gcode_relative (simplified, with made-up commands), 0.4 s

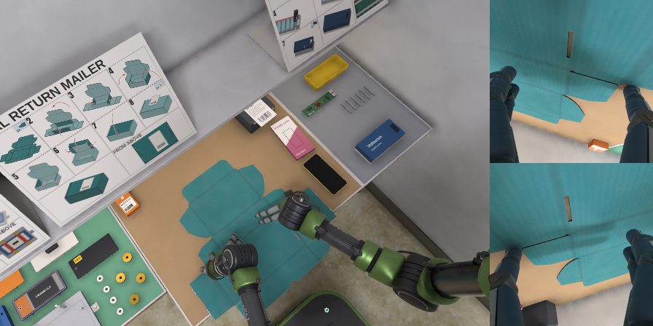R 525 -139 834, 40 19 -89, 3 97 22, 126, tips 0 -74 146, 12 74 147, -12 74 147. L 523 103 833, 40 -19 -90, -4 97 -23, 126, tips 0 76 145, 12 -74 147, -12 -74 147. Base. Camera 267 145 2052, 34 -23 -91, -62 -78 -4

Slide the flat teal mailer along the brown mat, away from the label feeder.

T1 G91 G1 X-0.3 Y0.1 Z14.2 A0.0 B0.0 C0.0 S109.2
T1 M100 (thumb) 0.0 12.9 0.6
T1 M100 (index) 0.0 -11.9 0.0
T1 M100 (middle) 0.0 -11.9 0.0
T2 G91 G1 X-0.5 Y0.1 Z12.5 A0.0 B0.0 C0.0 S108.6
T2 M100 (thumb) 0.0 -10.7 -0.8
T2 M100 (index) 0.0 12.6 0.1
T2 M100 (middle) 0.0 12.6 0.1
